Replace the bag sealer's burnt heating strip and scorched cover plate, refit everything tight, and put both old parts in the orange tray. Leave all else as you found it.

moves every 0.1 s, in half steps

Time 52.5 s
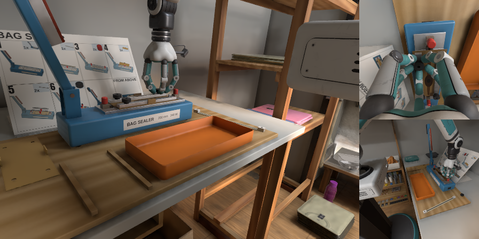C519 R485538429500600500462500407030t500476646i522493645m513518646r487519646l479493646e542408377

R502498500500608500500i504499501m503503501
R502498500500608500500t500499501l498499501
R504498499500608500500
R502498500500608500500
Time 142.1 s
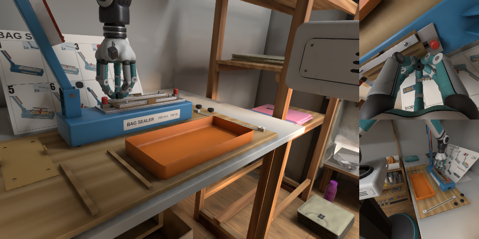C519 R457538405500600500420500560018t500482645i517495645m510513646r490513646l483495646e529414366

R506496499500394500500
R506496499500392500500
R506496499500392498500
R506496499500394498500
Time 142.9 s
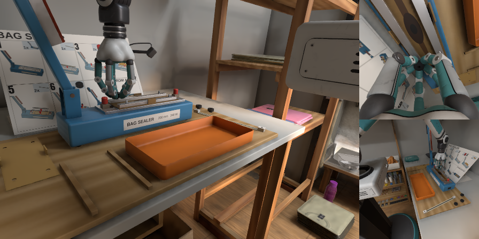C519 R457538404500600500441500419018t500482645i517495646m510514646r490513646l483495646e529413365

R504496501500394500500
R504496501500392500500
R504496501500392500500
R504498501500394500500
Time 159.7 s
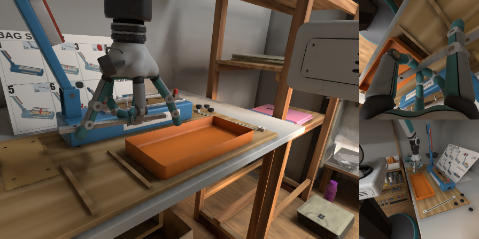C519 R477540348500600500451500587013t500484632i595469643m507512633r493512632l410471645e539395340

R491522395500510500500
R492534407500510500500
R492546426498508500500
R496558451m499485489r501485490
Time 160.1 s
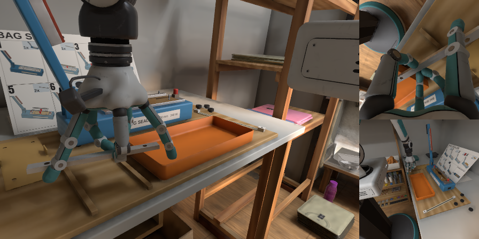C519 R475548330500600500456500590013t500484632i595469643m507512633r493512632l410471645e533400331

R497562472499502502500
R501556487
R503544497
R502528501m500485490r500485491
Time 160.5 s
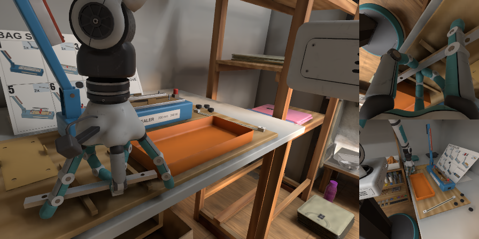C519 R475560327500600500457500590013t500484632i595469643m507512633r493512632l410471645e525407329

R502516501t500512491i504499498m497490493r503491493
Rt500504497i501499499m500496498r500496498
Rt500499500i499500500m500501500r500501500
Ri499500501
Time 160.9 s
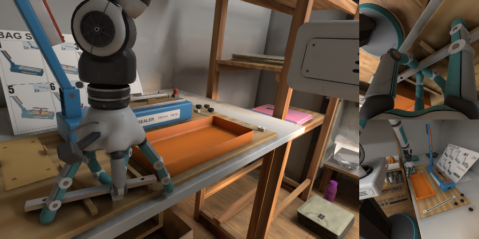C519 R475561327499600500457500590014t500483632i595469643m507512633r493512632l410471645e524408329

Rt500499500m501501500r499501500
Rt500499500m501501500r499501500
Rt500497500i502500499m503503500r497503500l496499498
Rt500493500i505499497m505505500r496505500l490497494
Rt500495500i513496491r496504500l487496492
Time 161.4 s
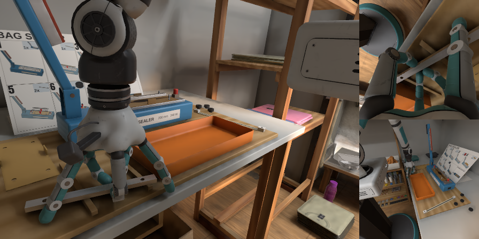C519 R475561327500600500457500590022t500480633i598469642m510515633r491515632l407470643e524409329

Rt500498500i509497493r497503500l487496492
Rt500501500l488496491
Ri508497493l490497492
Rr499500500l495498495
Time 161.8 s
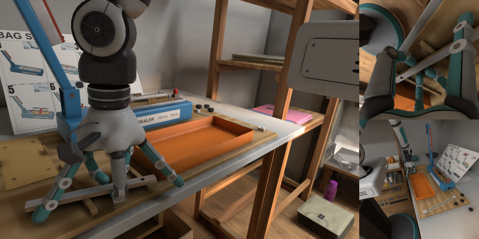C519 R475561327500600500457500590028t500478633i605466636m512518633r488518632l393465634e524409329

Rl495498495
R502488500500498500500l497499498
R502476500500494500500i502499498l495499496
R502454500500478500500
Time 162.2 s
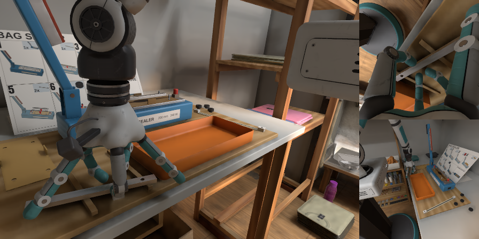C519 R475559327500600500455500589028t500478633i612464630m513518633r487518632l390464632e525407329

R503434503500456500500l497499497
R500424516500432500500
R499428531500416500500
R497446548500410500500
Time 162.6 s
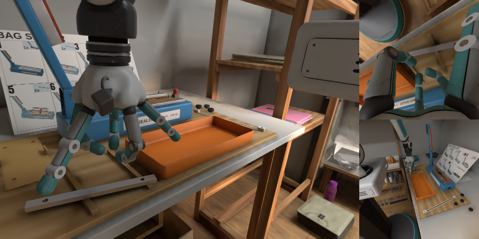C519 R475545331499600500420500560028t500478633i613463629m513518633r487518632l387463629e534398331

R497464564500410498500
R495476573501412498500
R495484581500414500500
R496488585500414500500
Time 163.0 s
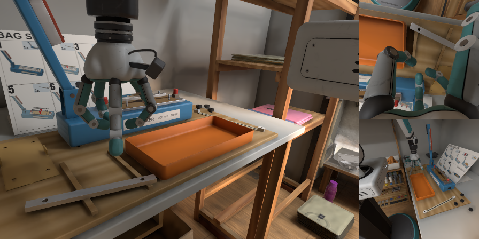C519 R473539346500600499400500500028t500478633i613463629m513518633r487518632l387463629e537397338

R495490588500414500500
R495490588502414501500
R495492588502412501500
R496490585502412500500
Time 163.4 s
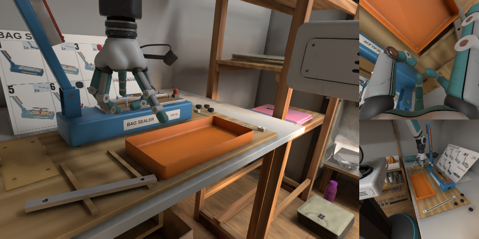C519 R471537365500600500420500440028t500478633i613463629m513518633r487518632l387463629e537398347

R496490585500414500500
R495490588500414500500
R495490590500412502500
R495488590500410502500
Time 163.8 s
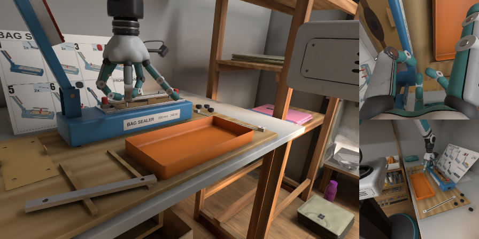C519 R469535384500600499472499404028t500478633i613463629m513518633r487518632l387463629e536401355

R495490590502410501500
R495490590502410500500
R494492586502414500500
R495494581500420502500
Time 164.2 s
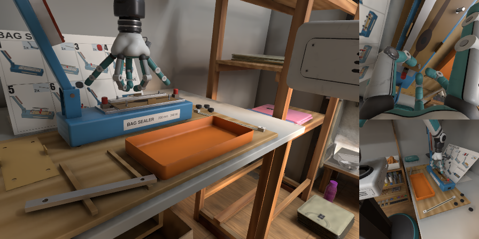C519 R467534403501600500537500407028t500478633i613463629m513518633r487518632l387463629e535406364

R499498564500436502500
R500498541500458500500
R500500518502478500500
hold
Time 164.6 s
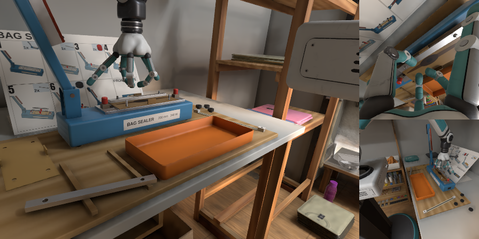C519 R466534413501600500566499425028t500478633i613463629m513518633r487518632l387463629e535409368

hold
hold
hold
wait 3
R504508501
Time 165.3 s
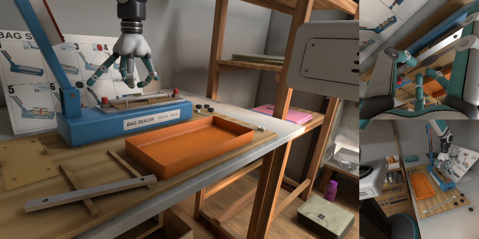C519 R466534413500600500566500425028t500478633i613463629m513518633r487518632l387463629e535409368

R504518501498500500500
R504532499
R504540499
R503536497
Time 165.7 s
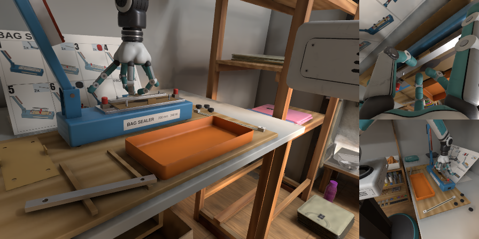C519 R467541413501600499566499425028t500478633i613463629m513518633r487518632l387463629e532413370

R504522499
R504508499
hold
R502498500
Rt500504500m498497500r502497500
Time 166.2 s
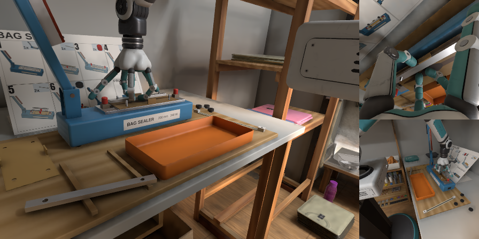C519 R467544413500600500566499425028t500478633i613463629m513518633r487518632l387463629e531414371

Rt500505500m497495500r503496500
Rt500505500
Rt500505500m497495500r503496500
Rt500505500m497495500r503496500
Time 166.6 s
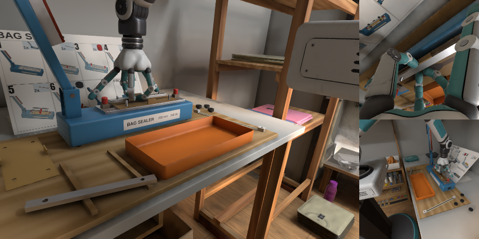C519 R467544413500600500566499425018t500483633i613463629m510514633r490514633l387463629e531414371

Rt500499500m498498500r503496500
Rt500503497m498497497r501498498l501500501
Rt500510492i497501502m495492492r504494493l505502504
Rt500516488i494502505m493489489r507490490l506502505
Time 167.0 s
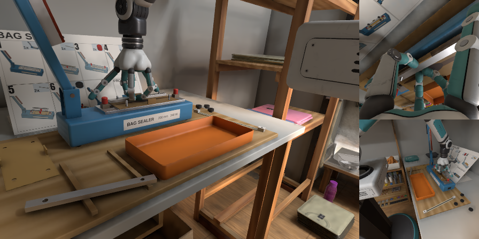C519 R467544413500600500566499425014t500484632i612463630m508512633r492512632l388464630e531414371

Rt500516488i494502505m492488489r507489490l506502505
Ri494502505m493487489r506488490l506502505
Ri494502505m494486489l506502505
Ri494502505r505487490l506502504
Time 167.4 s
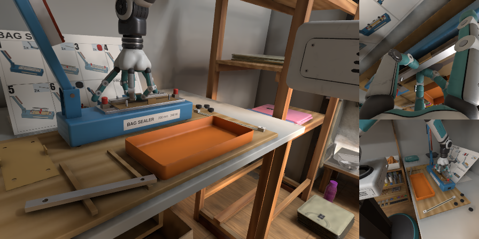C519 R467544413500600500566499425014t500485632i605466636m507513633r493513632l396466636e531414371

Ri494502504l506502504
Ri494502504l506502504
R502492500i495502503l507502504
R502486500i494502503m495485489r504486490l507502504
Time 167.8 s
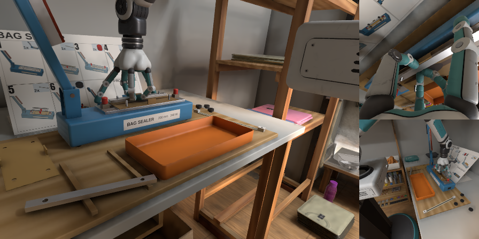C519 R467544413500600500566499425014t500485632i598468641m507513633r493513632l403468641e531414371

R504470499i495502503m495485488l506502503
R505452497i495502503l506502503
R508440490i495502502
R512440474500498500500
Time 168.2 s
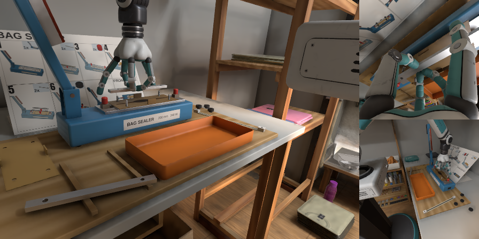C519 R467535412500600500566500425014t500485633i592470644m507513633r493513632l410471645e535409368

R520456454500494500500
R529480431500492500500
R531502414500490500500m496484488r503486490
R528514405500488500500
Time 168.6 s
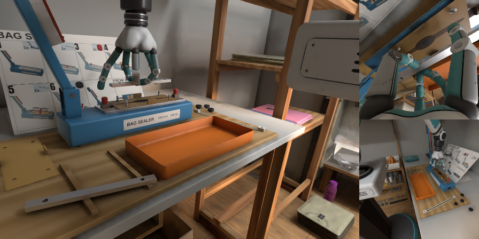C519 R472530398500600500570500429014t500485633i589471645m507513633r493513632l411471645e540400361

R515520402500488500500
R499524402500488500500
R480524402498486500500
R466524403498486500500
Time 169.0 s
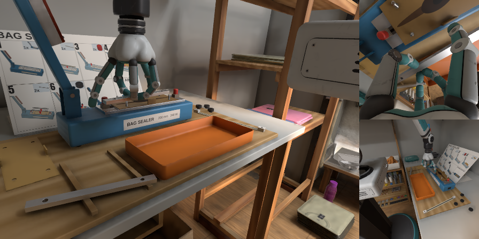C519 R472536377500600500577500436013t500485633i589471645m507513633r493513632l411471645e538399352

R458524405500488500500
R454526404500488500500m497484488r502485490
R454524404498486500500
R454524404498486500500
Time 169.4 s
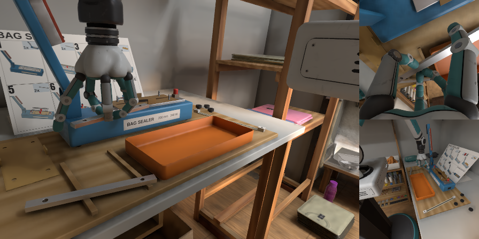C519 R462541357500600500583500444013t500485633i589471645m507513633r493513632l411471645e530403343

R457528410498488500500
R462536419499488502500
R470544435500490502500t500516487m498484489r501485491
R481552455500494502500
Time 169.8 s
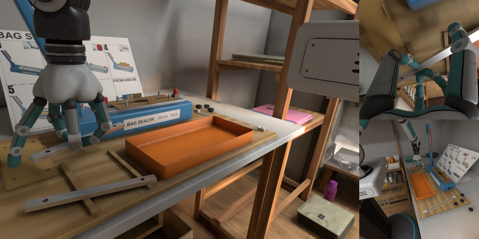C519 R454550339501600500587500451013t500485633i589471645m507513633r493513632l411471645e522411335

R490552476
R498544490498498500500
R501532498
R504520499
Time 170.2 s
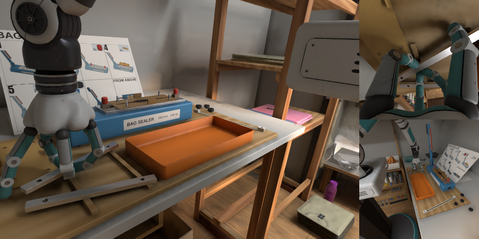C519 R452560336501600500588499452013t500485633i589471645m507513633r493513632l411471645e517418334

R502508500t500508494m498492495r501493496
Rt500500499m500499500r500499500
Rt500499500m500501500r500501500
Rm501501500r499501500
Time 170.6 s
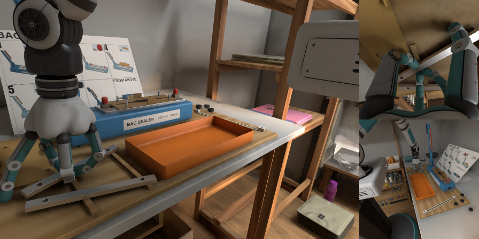C519 R452561336500600500588500452015t500484633i590471644m507513634r493513633l411471645e517419334

Rt500499500
Rt500499500i501499500m501501500r499501500l498499499
R504502501t500495500i502499499m504505500r497504500l497499498
Rt500494500i510496495m505505499r496504500l487496493
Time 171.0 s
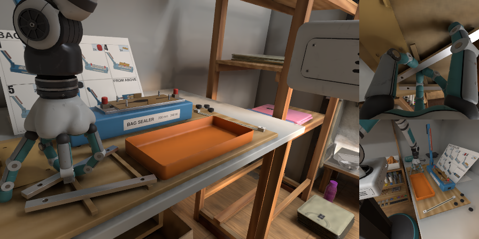C519 R452561336500600500588500452019t500482633i591471644m509515633r492515633l410471645e517419334

Rt500496499i511496493m504503499r496503500l487496493
Ri517494488l479493485
Ri516495488m501500500l486495489
Ri510497493
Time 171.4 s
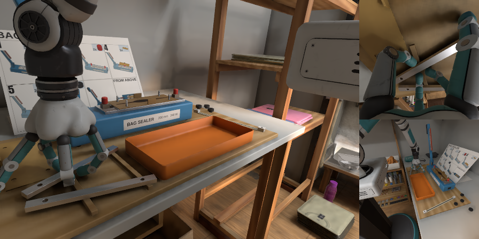C519 R452561336500600500588500452027t500478632i607465634m512518633r488517633l391465633e516419334

R502496500i505498496
Ri501500499
hold
R502496500
hold
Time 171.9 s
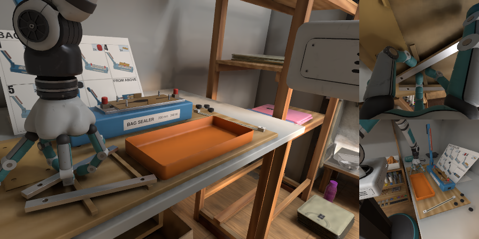C519 R452561336500600500588500452027t500478632i612464630m513518633r488518633l388463630e516419334

hold
hold
R504490501500502502500t500503500m498497500r502497500
R507482502500508502500t500501499m499498499r501498499
R519470510500522500500t500506496i497501503m496495496r504495496l503501503
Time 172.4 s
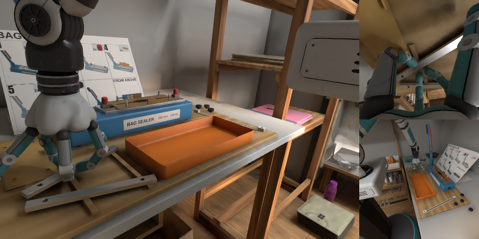C519 R453559336500600500586500449024t500480632i612464630m511516632r489516632l388463630e518417334

R536462520500540500500t500502501i500499500m499498500r501499500l499500500
R553458532500566500500t500502499i499500500m499498499r502498499l501500501
R568460541500588500500t500506497i498501502m496494497r504494497l502501502
R574462550500602500500t500499501i501500499m501501501r499501501l499500499
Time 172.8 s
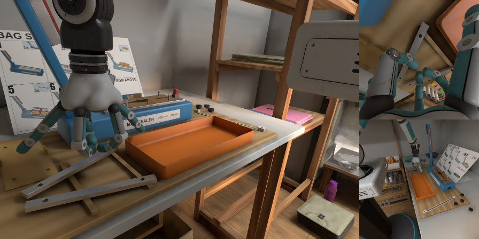C519 R464550344499600500548500412013t500485629i611464631m509512630r492512630l389464631e525408337

R573464554501606498500t500503499i499500501m498498499r501498499l500501500
R561464563500608498500t500497504i502499498m502503503r497503503l498499498
R546466569500610498500t500498502l497499497
R531466577500610498500
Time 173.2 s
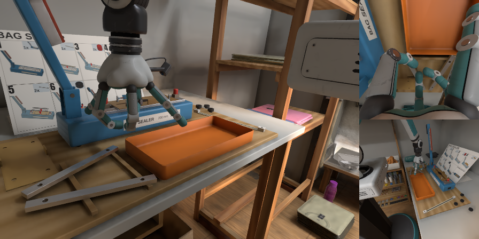C519 R475543358500600500469500405018t500483632i612463630m510514632r490514632l389464631e534399344

R522466581501610498500l498499498
R514464583502610500500l498499498
R514464583502610500500
R516464583500610500500l499500499
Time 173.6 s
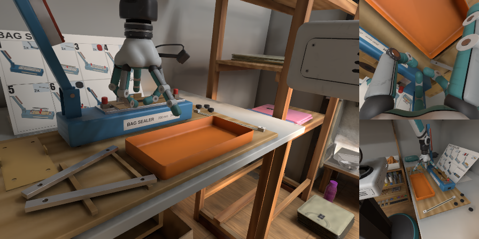C519 R478536376500600500410500457019t500482632i613463629m510514632r489514633l387463629e540397351

R515464585500610500500
R515466585502610500500
R514468583501608498500
R515474577500602500500
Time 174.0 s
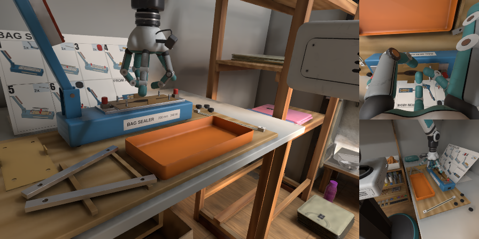C519 R480529394500600500406501535019t500482632i613463629m510514632r489514633l387464629e544396357

R513486569500592500500
R511504553502572500500
R507518535502548500500
R504522517500526500500
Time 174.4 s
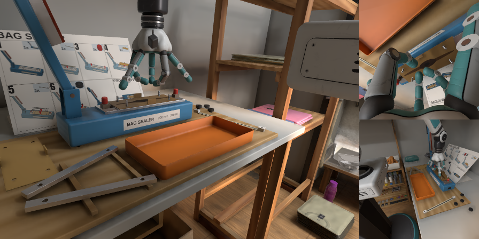C519 R482531404501600500433501574019t500482632i613463629m510514632r489514633l387463629e544398363

R503522505
R504512501
hold
hold
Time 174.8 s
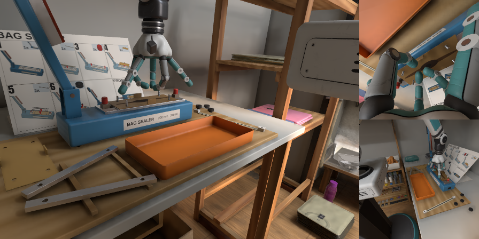C519 R482534405501600499434501575019t500482632i613463629m510514632r489514633l387464629e543400364

hold
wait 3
R502508500500500502500
R502520500
R502534500
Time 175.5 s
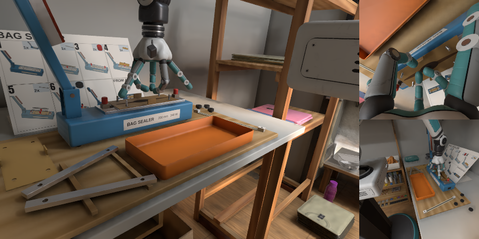C519 R482537405500600500434500575019t500482632i613463629m510514632r489514633l387463629e542401365

R500540500
R502534500
R502522500
R504510499
